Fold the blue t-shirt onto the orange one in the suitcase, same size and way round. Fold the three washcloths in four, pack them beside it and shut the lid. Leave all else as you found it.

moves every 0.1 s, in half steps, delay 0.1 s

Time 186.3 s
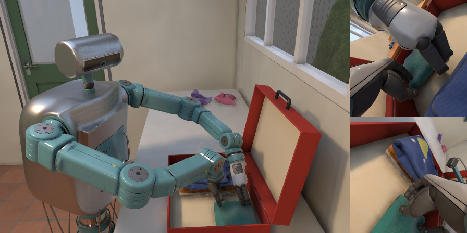C522 R532675470524595479505520598027t515526624i521568625m504568625e468615412 L555675470524596489503510599029t515475625i521430625m504432625e510617559

R491438502501504502500e504462483 L493448504
R492446497504510502500 L491452505501498502500
R489452493507518505500 L491456505501494504500i500501500
R485458486510526505500 L488458508501490507500
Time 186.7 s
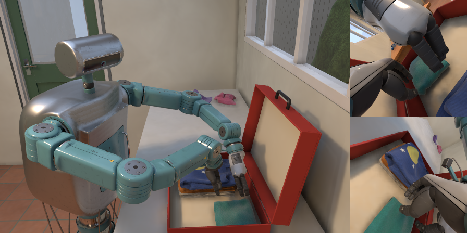C522 R531663470522595480510518598027t515526624i521568625m504568625e469608409 L554665471524597490502510600028t515475625i521431625m504432625e511611562

R480460480512528505500 L485460510501484510500
R475464471512530505500t500499500i500501500m500501500 L480462514502480512500
R473466465512532508500 L477464517502478512500
R472468458512534508500 L474464519502478512500t500501500i500499500m500499500
